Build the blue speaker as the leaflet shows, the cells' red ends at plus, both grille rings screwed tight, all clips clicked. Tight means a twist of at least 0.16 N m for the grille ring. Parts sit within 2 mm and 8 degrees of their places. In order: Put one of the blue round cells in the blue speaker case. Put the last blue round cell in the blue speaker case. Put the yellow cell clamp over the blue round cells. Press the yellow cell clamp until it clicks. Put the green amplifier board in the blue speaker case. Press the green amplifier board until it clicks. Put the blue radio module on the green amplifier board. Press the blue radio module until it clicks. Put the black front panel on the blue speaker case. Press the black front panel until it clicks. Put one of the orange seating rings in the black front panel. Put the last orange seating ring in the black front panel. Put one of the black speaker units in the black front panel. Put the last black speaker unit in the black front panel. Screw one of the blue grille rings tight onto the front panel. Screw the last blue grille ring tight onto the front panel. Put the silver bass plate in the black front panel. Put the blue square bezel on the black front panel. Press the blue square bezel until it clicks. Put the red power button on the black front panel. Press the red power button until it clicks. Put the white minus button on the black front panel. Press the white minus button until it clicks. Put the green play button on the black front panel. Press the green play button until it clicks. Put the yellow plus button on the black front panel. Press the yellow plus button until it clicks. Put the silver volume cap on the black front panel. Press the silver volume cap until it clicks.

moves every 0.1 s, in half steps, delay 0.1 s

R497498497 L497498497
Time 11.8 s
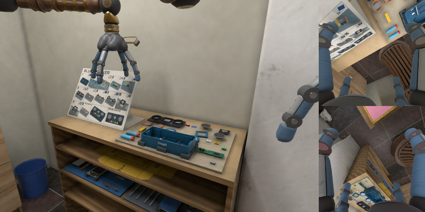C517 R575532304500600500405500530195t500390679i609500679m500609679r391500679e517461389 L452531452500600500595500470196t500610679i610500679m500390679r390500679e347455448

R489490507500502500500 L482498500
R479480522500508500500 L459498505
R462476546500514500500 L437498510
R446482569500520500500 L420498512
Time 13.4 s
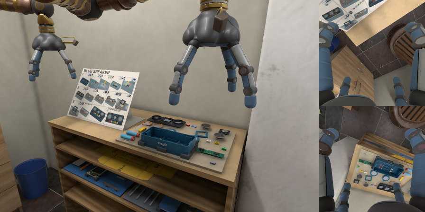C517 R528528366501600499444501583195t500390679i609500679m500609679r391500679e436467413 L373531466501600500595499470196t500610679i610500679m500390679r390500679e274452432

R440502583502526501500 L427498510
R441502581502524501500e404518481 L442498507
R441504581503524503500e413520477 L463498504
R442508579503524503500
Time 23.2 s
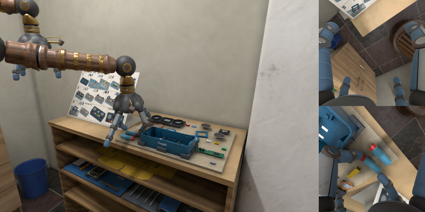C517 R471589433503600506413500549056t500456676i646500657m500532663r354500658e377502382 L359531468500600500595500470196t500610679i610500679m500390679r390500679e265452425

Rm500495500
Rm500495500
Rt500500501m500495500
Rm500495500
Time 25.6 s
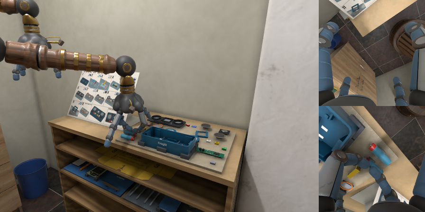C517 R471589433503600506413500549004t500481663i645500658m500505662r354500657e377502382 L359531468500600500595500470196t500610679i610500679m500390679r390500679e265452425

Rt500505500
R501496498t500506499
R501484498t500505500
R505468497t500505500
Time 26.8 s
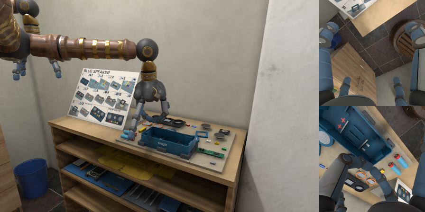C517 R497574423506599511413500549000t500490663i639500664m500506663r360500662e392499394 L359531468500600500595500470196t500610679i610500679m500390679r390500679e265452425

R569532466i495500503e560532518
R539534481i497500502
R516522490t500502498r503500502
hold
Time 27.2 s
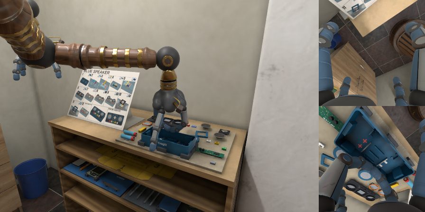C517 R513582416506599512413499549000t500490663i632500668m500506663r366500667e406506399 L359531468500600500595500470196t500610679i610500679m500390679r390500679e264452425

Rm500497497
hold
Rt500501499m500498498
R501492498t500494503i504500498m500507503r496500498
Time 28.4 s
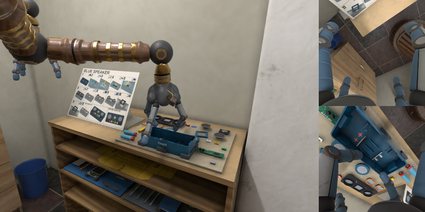C517 R505575419507599511413500549068t500457676i646500657m500544677r357500660e396500396 L359531468500600500595500470196t500610679i610500679m500390679r390500679e265452425

R449500518r496500496e463498479
R449500521499500502500
R449500521497500503500r496500496
R448498519r497500497
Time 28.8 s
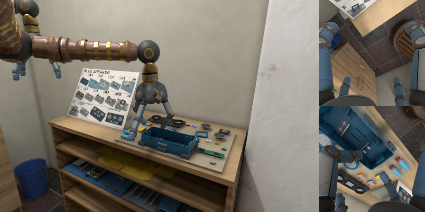C517 R494575423506599510413500549068t500456676i646500657m500544677r357500660e389499393 L359531468500600500595500470196t500610679i610500679m500390679r390500679e265452425

R449498518499500502500
R449500518499500502500
R450502516497498503500e472498480
R456506516r497500497
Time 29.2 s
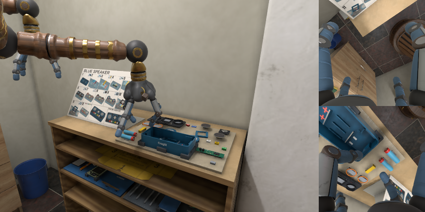C517 R481575429504600508413500549068t500456676i646500657m500544677r358500661e380496387 L359531468500600500595500470196t500610679i610500679m500390679r390500679e265452425

R466510513499500502500
R478518508
R486522504r497500497
R492522501
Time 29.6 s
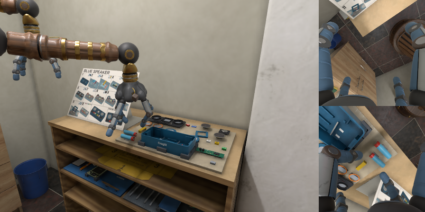C517 R474578431504600506413500549068t500456676i646500657m500544677r359500662e377497384 L359531468500600500595500470196t500610679i610500679m500390679r390500679e265452425

R497518497r497500497
R500508497500500500500r497500497
Rr497500497
R503498497r497500497
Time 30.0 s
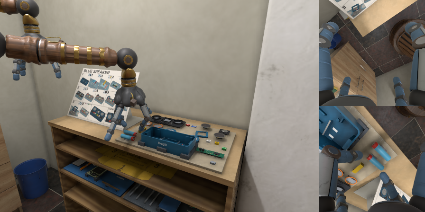C517 R473582432503600506413500549068t500456676i646500657m500544677r360500663e377498384 L359531468500600500595500470196t500610679i610500679m500390679r390500679e265452425

Rr497500497
R501498498
R497494500r495500496
R493492502r494500495
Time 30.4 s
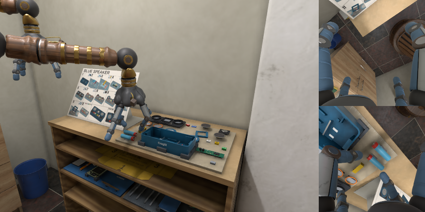C517 R473581432503600506413500549068t500456676i646500657m500544677r363500665e377498384 L359531468500600500595500470196t500610679i610500679m500390679r390500679e265452425

R488498505
R486506507r495500496
R492504504r495500496
Rr495500496
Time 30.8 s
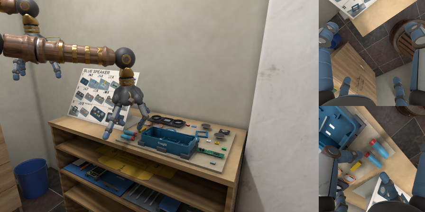C517 R470582434504600506413500549068t500456676i646500657m500544677r358500661e375498383 L359531468500600500595500470196t500610679i610500679m500390679r390500679e265452425

R500500497r497500497
hold
hold
hold
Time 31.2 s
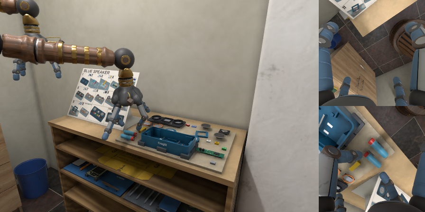C517 R470582434504600506413500549068t500456676i646500657m500544677r355500658e375498382 L359531468500600500595500470196t500610679i610500679m500390679r390500679e265452425

R501508498
R501518498
R501522496
R501520496e506516499
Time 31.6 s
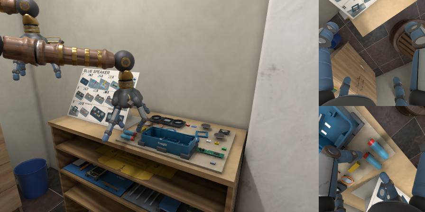C517 R470585434503600506413500549068t500456676i646500657m500544677r354500658e376499382 L359531468500600500595500470196t500610679i610500679m500390679r390500679e265452425

R501518498e506516499
R501516498e506514499
hold
hold
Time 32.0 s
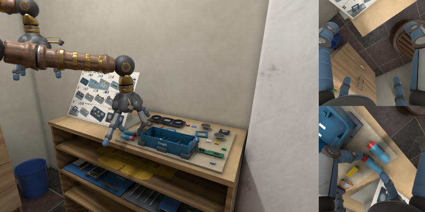C517 R470589434503600506413500549068t500456676i646500657m500544677r354500658e376502382 L359531468500600500595500470196t500610679i610500679m500390679r390500679e265452425

hold
R501500498
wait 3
Rt500505493m500495493
hold
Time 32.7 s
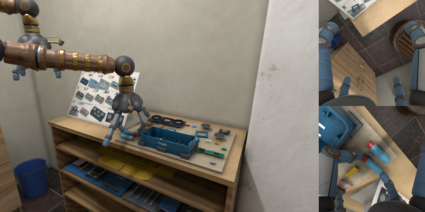C517 R470589434504600506413500549066t500458674i646500657m500543675r354500658e376502382 L359531468500600500595500470196t500610679i610500679m500390679r390500679e265452425

Rt500504494m500495493
Rt500504495m500499500
Rt500502500i499500501m500497500r501500501
Rt500503500i496500504m500493498r507500506
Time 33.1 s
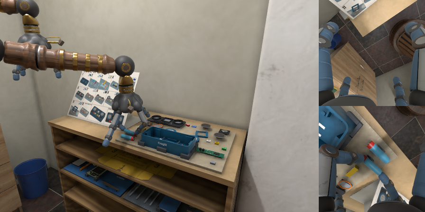C517 R470589434504600506413500549056t500464667i646500658m500539671r354500658e376502382 L359531468500600500595500470196t500610679i610500679m500390679r390500679e265452425

R501494498t500503500i493500506m500492497
R501482498i492500506m500495498r508500506
R507464495i494500505m500497498r508500506
R514442493t500503498i493500505m500496498r508500506
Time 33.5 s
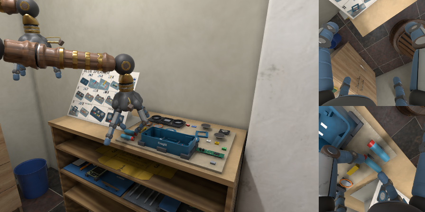C517 R470586434503600506413500549051t500464668i638500664m500535669r362500664e376501382 L359531468500600500595500470196t500610679i610500679m500390679r390500679e265452425

R530438486t500504497i492500506m500495496r508500505
R554450475501500498500t500505497m500493496r508500505
R576470467t500505497i493500505r508500505e543506533
R590488463504500498500m500492496r508500505
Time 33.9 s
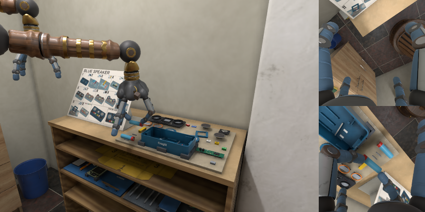C517 R481574429504600507413500549052t500464668i630500670m500536669r373500671e381496388 L359531468500600500595500470196t500610679i610500679m500390679r390500679e265452425

R597502461504500498500r508500504
R596508460504500498500i499500500
R592514457505500497500t500505497r504500502e571526533
R590520457i499500500r504500502e571534527
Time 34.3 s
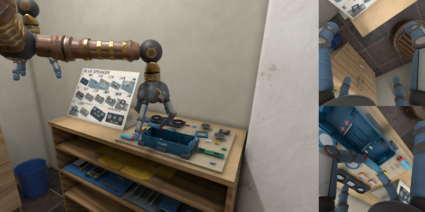C517 R502576421505599511413499549052t500464668i626500672m500536669r381500676e396500396 L359531468500600500595500470196t500610679i610500679m500390679r390500679e265452425

R572526466503500497500i496500502
R543530479i494500503
R520526488
Ri495500502
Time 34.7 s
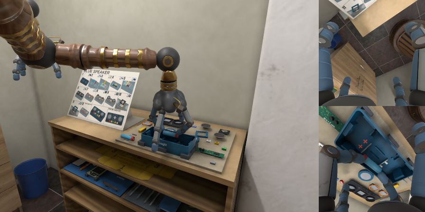C517 R513582416506599512413500549052t500464668i622500675m500536669r384500677e406505399 L359531468500600500595500470196t500610679i610500679m500390679r390500679e264452425

Ri495500502
hold
R503500497
hold
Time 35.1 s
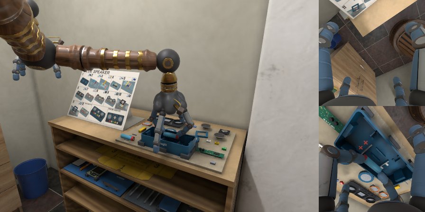C517 R513582416507599512413500549052t500464668i617500676m500536669r384500677e405505399 L359531468500600500595500470196t500610679i610500679m500390679r390500679e264452425

hold
hold
hold
R498510499
R497520500
